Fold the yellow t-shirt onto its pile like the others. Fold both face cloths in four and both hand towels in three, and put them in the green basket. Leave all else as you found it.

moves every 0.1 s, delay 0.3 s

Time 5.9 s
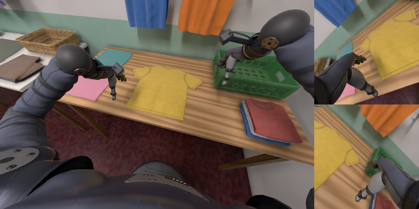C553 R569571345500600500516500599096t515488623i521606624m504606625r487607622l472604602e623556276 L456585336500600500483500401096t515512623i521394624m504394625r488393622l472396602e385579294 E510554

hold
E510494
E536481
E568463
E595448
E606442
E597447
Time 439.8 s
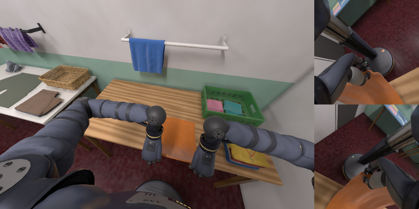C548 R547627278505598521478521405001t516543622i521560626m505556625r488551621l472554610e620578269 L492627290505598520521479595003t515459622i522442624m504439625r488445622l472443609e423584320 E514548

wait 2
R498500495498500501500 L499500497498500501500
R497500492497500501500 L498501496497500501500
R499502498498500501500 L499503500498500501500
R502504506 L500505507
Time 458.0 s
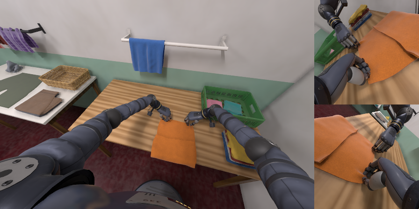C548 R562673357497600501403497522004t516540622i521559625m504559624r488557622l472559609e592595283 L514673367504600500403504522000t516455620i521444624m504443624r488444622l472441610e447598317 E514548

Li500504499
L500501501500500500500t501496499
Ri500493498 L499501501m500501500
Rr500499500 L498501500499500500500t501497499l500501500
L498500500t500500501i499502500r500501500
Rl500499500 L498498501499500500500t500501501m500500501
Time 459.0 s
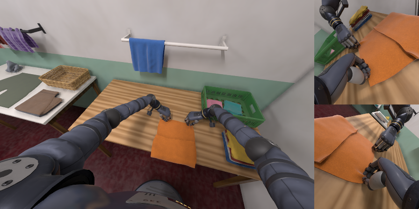C548 R561673357497600501403497522003t516540622i521559625m504557624r488555622l473557609e592595283 L513672366505600499403505522000t515456622i520444624m504444624r488446622l472444610e446598317 E514548

L494500502500500499500t500512501i500490501m500491501r500490500l501492500
L496500502500500499500m500494500r500491500l500492500
L498501501l500493500
Rm500499500 L500502501r500497500
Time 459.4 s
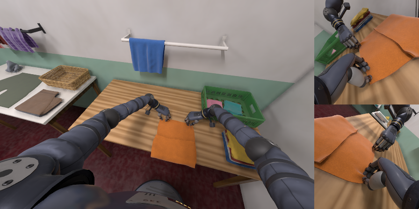C548 R562673357497600501403497522003t516540622i521559625m504557624r488555622l473557609e593595283 L511672367507600498403507522020t515470624i521435625m504435626r488436622l473434610e444598317 E514548

hold
hold
hold
hold
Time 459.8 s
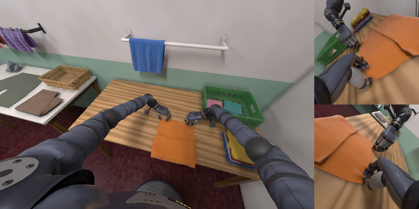C548 R562673357497600501403497522003t516540622i521559625m504557624r488555622l473557609e593595283 L511672367508600498403508522030t515476624i521430626m504430625r488430621l473427610e444598317 E514548

hold
L501501501
hold
L500501501
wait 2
Lt499501500
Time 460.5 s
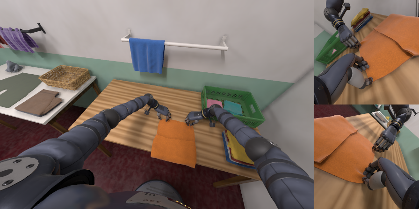C548 R562673357497600501403497522003t516540622i521559625m504557624r488555622l473557609e593595283 L511672367507600498403508522030t515476624i521430626m504430625r488430621l473427610e444598317 E514548

L500503500
L501505500
L501505501
L500505501
hold
Lt499498500i500502500m500502500r500502500l500502500
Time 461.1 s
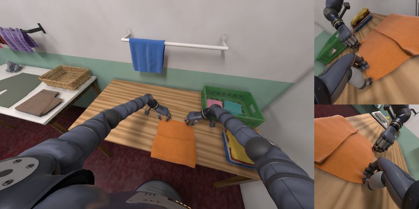C548 R562673357497600501403497522003t516540622i521559625m504557624r488555622l473557609e593595283 L511673368507600498403508522031t515477624i521430626m504430625r488430621l473427610e445598317 E514548

L500505500t500495499i500504499r500507500l500507500
Rm500499499 L501505500t500489498i500507498m500503499
Lt501484497i500509498m500504499r500505500
L502504499t501487497l500502500
Lt501492498i500505499m500504499r500502500l500502500
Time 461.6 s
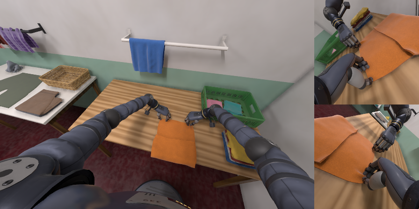C548 R562673357497600501403497522003t516540622i521559625m504557624r488555622l473557609e593595284 L511673368507600498403507522027t515474624i521433625m504432625r488434621l473432610e446598317 E514548

Rt501509497 L501503500t501495498i500504499m500504499r500503500l500503500
L501504500t501496499i500504499l500503500
L502504500m500503500r500502500l500503500
L501504500t501497500i500504500r500502500
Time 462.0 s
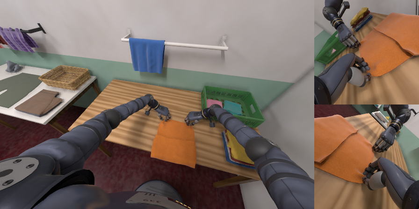C548 R561673357497600501403497522003t516540622i521559625m504557624r488555622l473557609e593595283 L512673367507600498403508522008t516461621i521440624m504436624r488438621l473435610e446598317 E514548

L501504500t501497500
L500505500t501496499m500502500r500502500l500502500
L500505500t501496499i500503499m500502500r500503500l500503500
L500505500t501496499m500502500
